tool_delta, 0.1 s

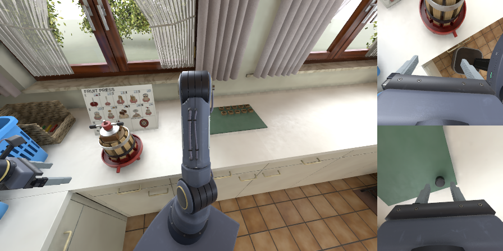R 40 608 581, 0 100 0, -11 0 -99, 51. L -478 447 192, 19 91 38, 90 0 -45, 110. Base. Head -59 46. Camera 664, 0 72 69, 100 0 0

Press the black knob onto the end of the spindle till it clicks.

R500501524 B500500500
